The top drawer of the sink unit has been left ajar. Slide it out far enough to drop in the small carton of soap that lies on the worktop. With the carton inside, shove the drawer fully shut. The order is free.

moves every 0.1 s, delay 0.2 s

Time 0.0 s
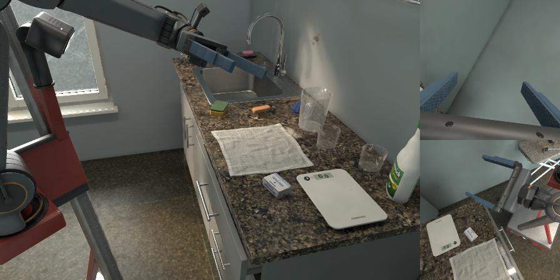C533 R527560417572514432441461430128e402512401

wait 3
Re501494503
R500501500e502490505
Re502489505
Re502489506
Re503486507
Re504484508
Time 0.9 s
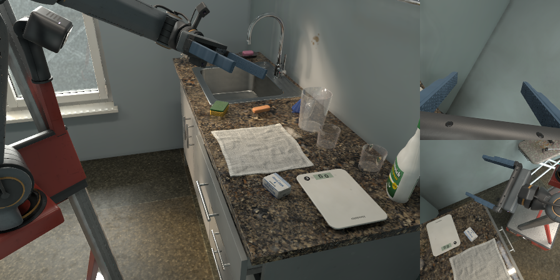C533 R527560417571514432441461430128e402508403

Re504484508
Re504484509
Re505483509
R501500500e505483510
Re506483509
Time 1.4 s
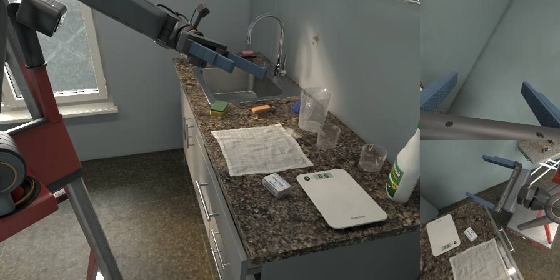C533 R527560417571514431440461430128e404500407

Re506483510
Re506483510
Re506484510
Re506485509
R500499500e505487508
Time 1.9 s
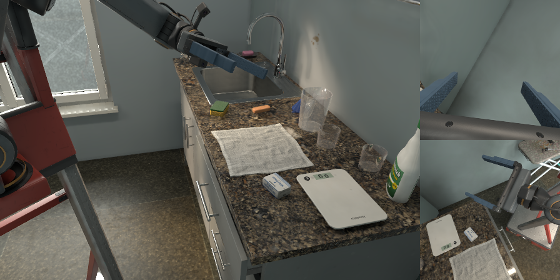C533 R527560417571514431440461430128e407490412

Re504490506
Re503492505
Re503494504
hold
hold
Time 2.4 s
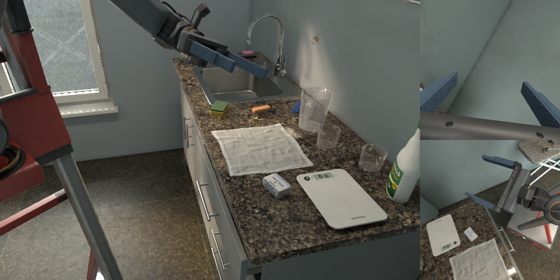C533 R527560417571514431440461430128e410483417

hold
hold
R499503501502499500460
R497509501505499501460
R495517501510498503460
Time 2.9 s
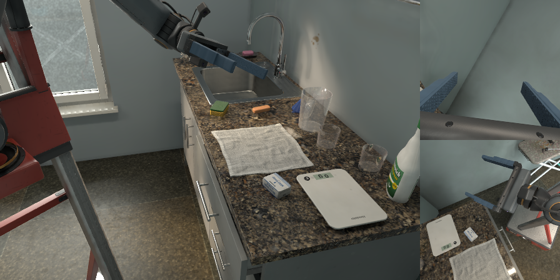C533 R527561417572515432441462429128e410483417

R495524502514497504460
R494526502517497505460
R494528503518497506460
R494528504518497506469
R494528504518498506500
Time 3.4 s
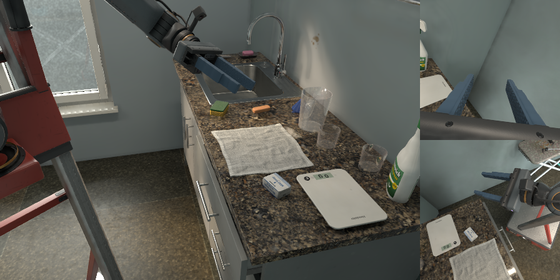C533 R524573419573537442447477418046e405480412

R494527504519498507500
R493527504519497507500
R493528504518497507500
R492528504518497507500
R491529505518498507500
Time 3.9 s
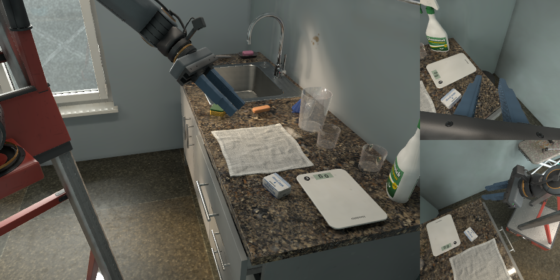C533 R521587421569561461452498413034e401478407

R490529505518498507500
R491531506518497507500
R490531506518497506500
R489533507519498506500
R489533507518498506500
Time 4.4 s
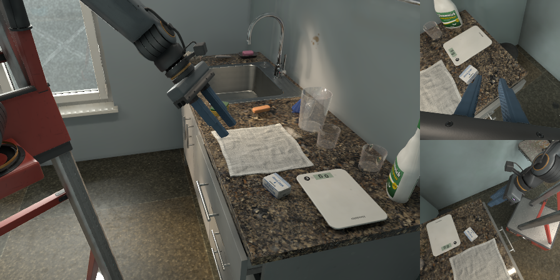C533 R515605424560579490454524414034e400477401

R492526505514499504500
R494520504511499502500
R493518504509499502500
R492519504509499503500
R492524506512499502500
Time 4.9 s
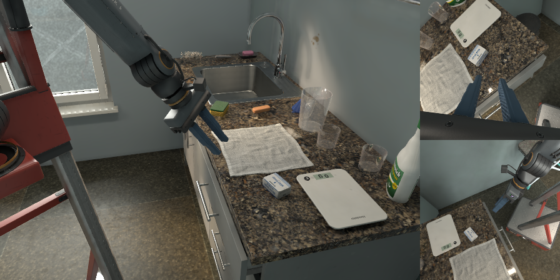C533 R511618426555583511454541422034e404479400

R490534507516500502500
R488540507518501502500
R487542508519501502500
R486544509519501501500
R484547509519502501500
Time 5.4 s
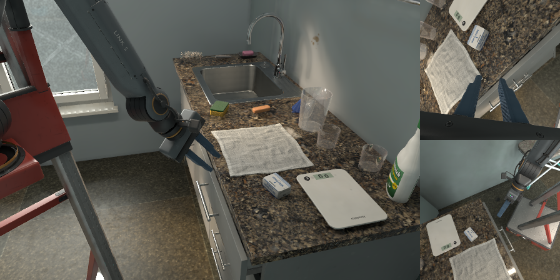C533 R505637430551578536451561438034e424486399

R484548508519503500500
R484549508518504500500
R484549509516504500500
R484550510515504500500
R485548509514504500500
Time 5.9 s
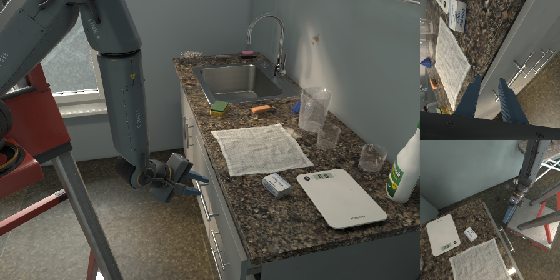C533 R497661434553564556447576463034e452506395

R488544508513504500500
R491534506510503500500
R495522504506501500500
R498511502503500500500
R499504501
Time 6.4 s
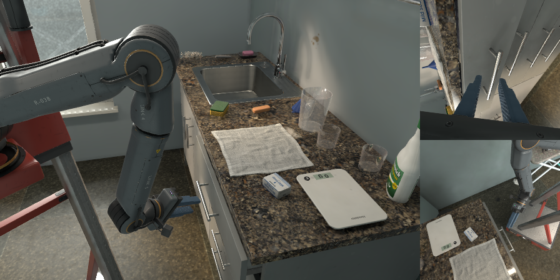C533 R490684439557551565445582484034e476544393

hold
R500500500
hold
R502502502
R504504505
R508508510
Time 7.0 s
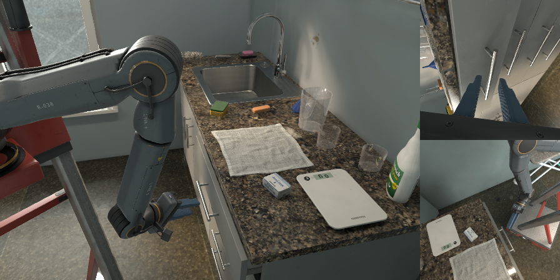C533 R490686439557550566445582486034e478549393

R513512514
R515513516
R514512516
R512511514
R510509512
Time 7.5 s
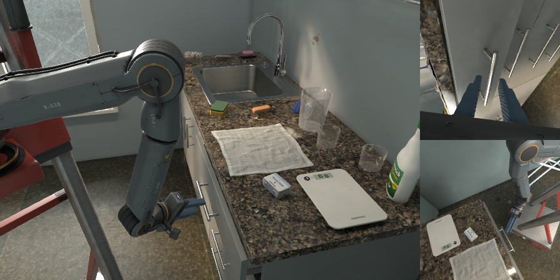C533 R496692446556550566445582486034e478553402

R509507509
R507505507
R503503505
hold
hold
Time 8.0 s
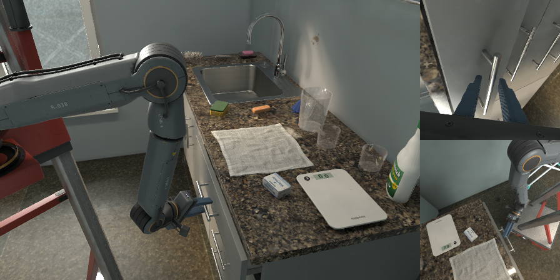C533 R501696452557550566445582485034e478556408

R501500499500500500466
hold
R500500500
hold
hold
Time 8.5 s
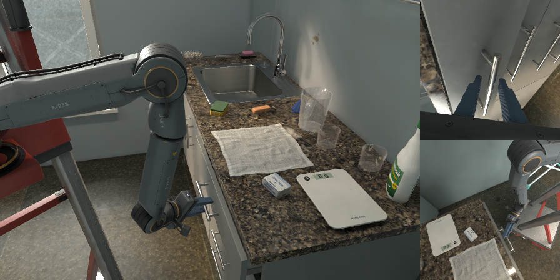C533 R501696452556550566445582485034e479556408

hold
R500499500500500500500
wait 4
R500498500
hold
hold
R495498498
R488498497
R475498494
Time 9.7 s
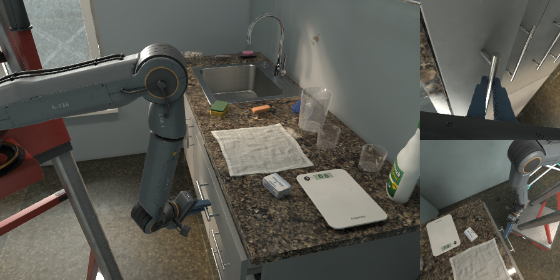C533 R501696452557550566444582486012e479557408

R465498491
R460498490
R459498490
R458499490
R458499489
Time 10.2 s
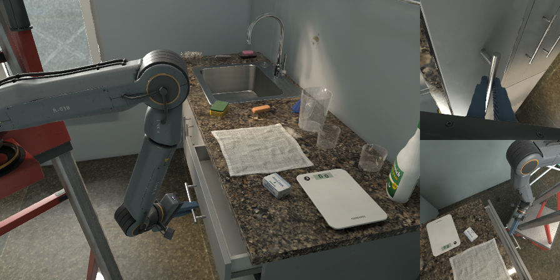C533 R485696448557549566445582486012e480562406

R459499489
R459499489
R459499489
R459499489
R461499489
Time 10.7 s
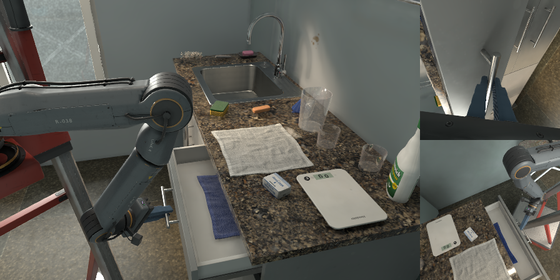C533 R463696442557549566445582486012e482575400

R464499490
R473499492
R483500494
R492500496
hold
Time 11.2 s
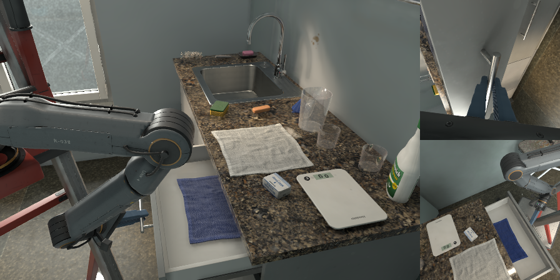C533 R447696438557549566445582486012e482588390

hold
hold
R499499498500500501522
hold
hold
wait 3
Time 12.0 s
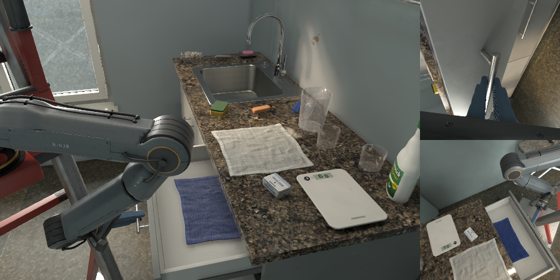C533 R445696438557549566445582486012e482589388

R500501500
hold
hold
hold
hold
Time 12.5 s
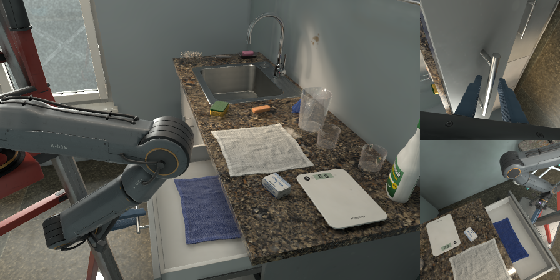C533 R445696437557550566444582486034e482589386

hold
R500501500
hold
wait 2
R496497496
R492493492500499500500
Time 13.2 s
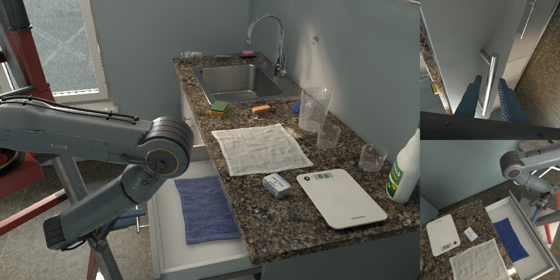C533 R444696437557550566444582486034e482589386

R491490489502497501500
R490488489505494501500
R492481487508491501500
R497470486510488501500
R503465483509486503500
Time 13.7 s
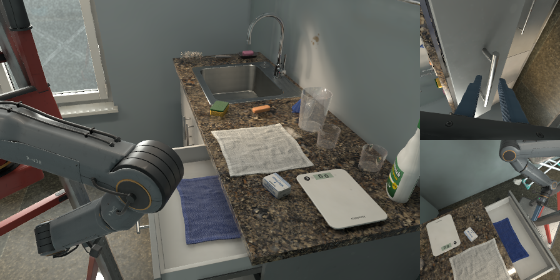C533 R440690432551545573444582488034e473583349

R509464480505485506500
R516466482501486508500
R523469489496489509500
R529472495492491509540
R535475502488494508540
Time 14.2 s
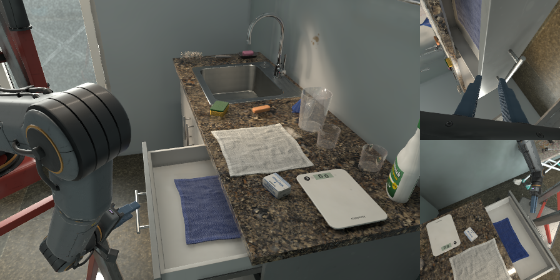C533 R445673424529544585440577481034e463550339

R541477508485497506540
R544480513483500503540
R546482514483502499537
R546485514483504497500
R546487514483505496500
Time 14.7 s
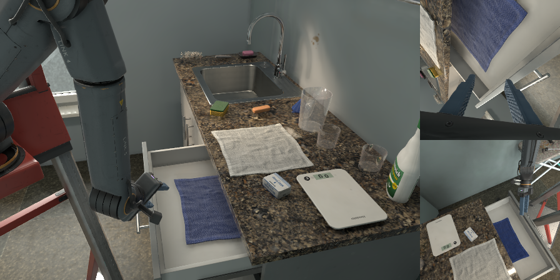C533 R467660427517568572434562457070e453509374

R544489512483506496500
R543491510483506495500
R542493508483506495500
R540495507483506496500
R538496506483507496500
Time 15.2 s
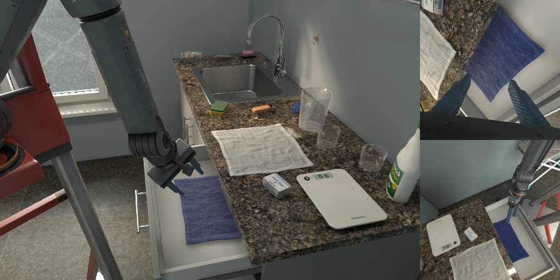C533 R491655434528585544434551445075e438494398

R537496505483507496500
R535497505483507498500
R534497505483507498500
R533496504483507498500
R532496504483507497500
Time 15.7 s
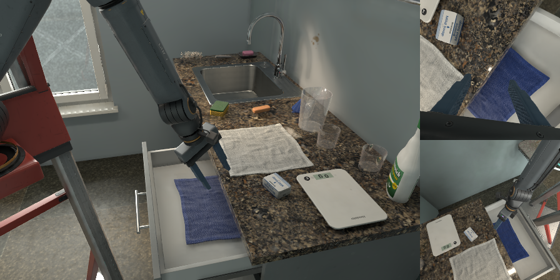C533 R511654438537592511429536439075e436495412

R531497505483506497500
R530498506483506497500
R529498507483506497500
R528497508482506497500
R527496508482506496500
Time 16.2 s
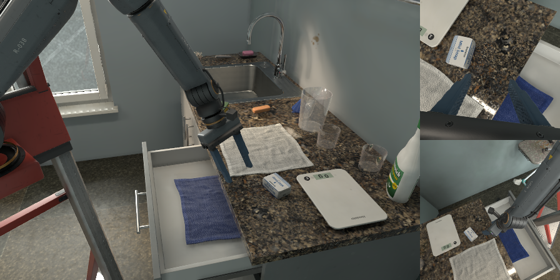C533 R528652441540589477423519439075e441504426

R527496509483506495500
R528496510483506495500
R528496511483505495500
R526496509484505495500
R523495507486504495500
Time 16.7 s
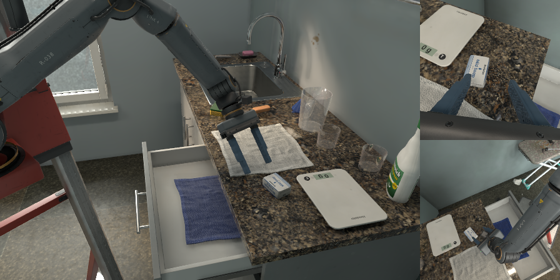C533 R543650447542573445417506444075e450522441

R517497505489502497500
R510498502493501498500
R505498500
R502499500
hold
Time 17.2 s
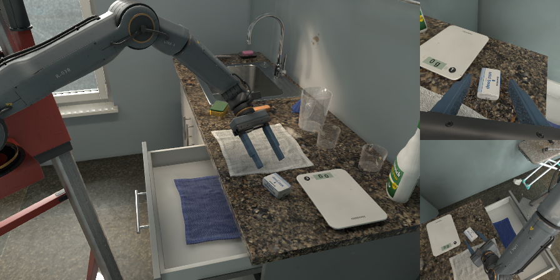C533 R553649450542558430414500448075e456541451

hold
R501505496
R503510491500501500500
R506518485
R508524482
R508524483
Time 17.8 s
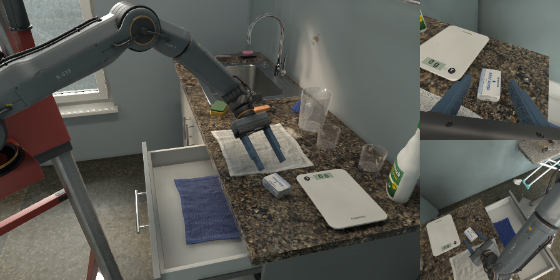C533 R554652447542557430414500449075e458545450

R507520487
R506516490
R504513492
R502506496
hold
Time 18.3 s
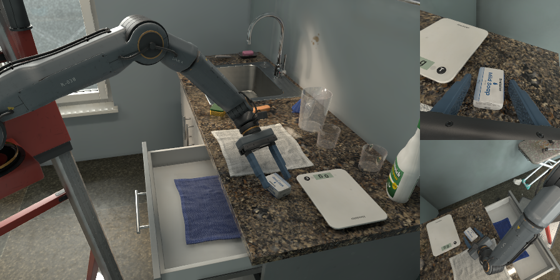C533 R558663440542557429414500449075e462551448

hold
R500500500500500500497
R500500500500500500496
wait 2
R499500500500500500497
hold
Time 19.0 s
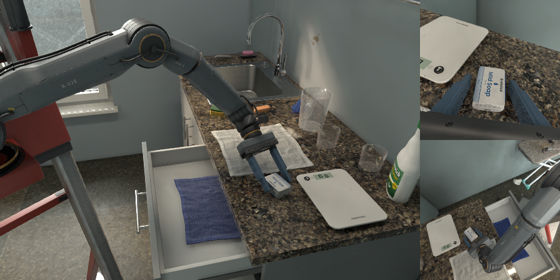C533 R558664439542557430414500449071e462552447

R500500500500500500497
hold
R500499500500500500497
hold
R500500500500500500497
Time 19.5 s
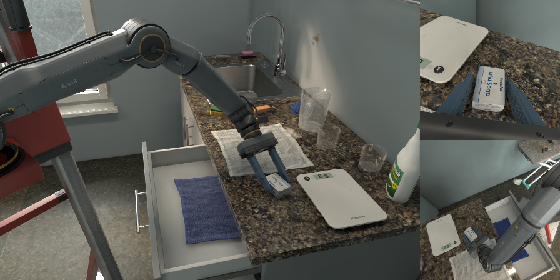C533 R558664439542557430414500449065e462552447

hold
R500500499500500500497
hold
R500500500500500500497
hold
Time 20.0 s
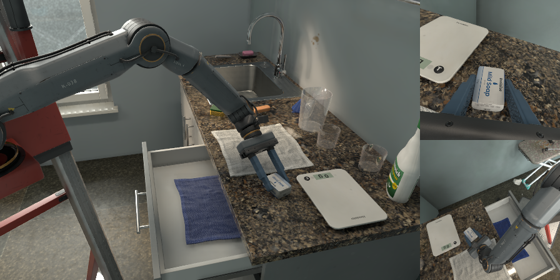C533 R558664439542557430414500449056e462552447

hold
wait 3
R498493500
R494486499
R484481497500498500500
R473482496499495500500
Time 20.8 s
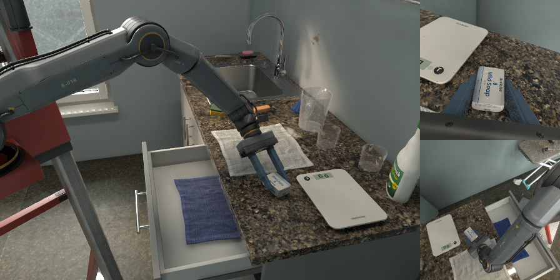C533 R557661439542557430414500449055e461549447

R462486495499494500500
R455492493499493500500
R453495492499493501500
R452496493499494501500
R452498492499494501500
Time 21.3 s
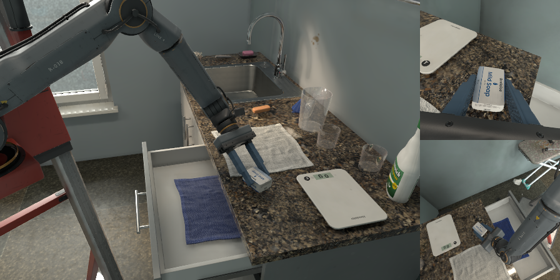C533 R539655436550557434420500440055e453532446

R452499492499494501500
R453502492500493501500
R454507493500492501500
R458517494500490501500
R465528497500488501500
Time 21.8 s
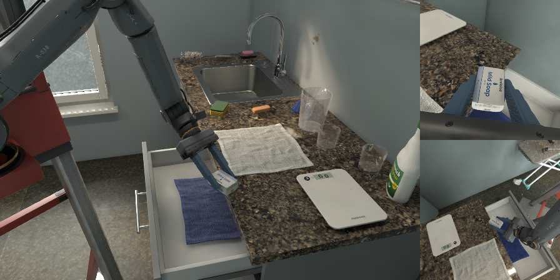C533 R510656431559557442431498428055e440516448

R477538501500488501500
R490545504501488501500
R503545506501488501500
R512540507501489500500
R514528507502492499500
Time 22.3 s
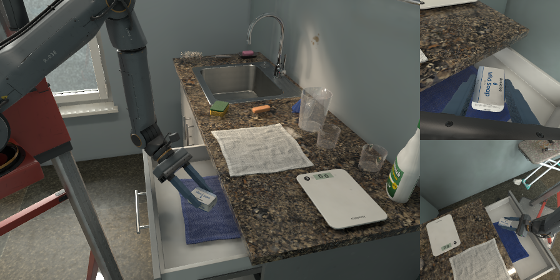C533 R500674431569558456447498415055e442525455

R512515505501496499500
R507506503501498499500
hold
hold
hold
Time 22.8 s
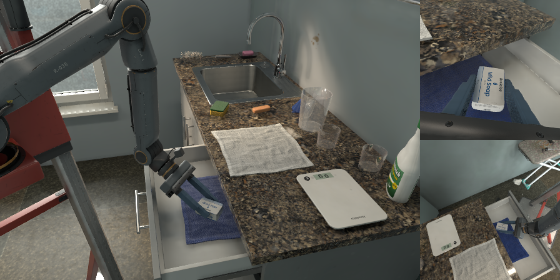C533 R505685434574557464456500410055e449538457

R503502498
R508506496
R514512493
R517516491
R517518491
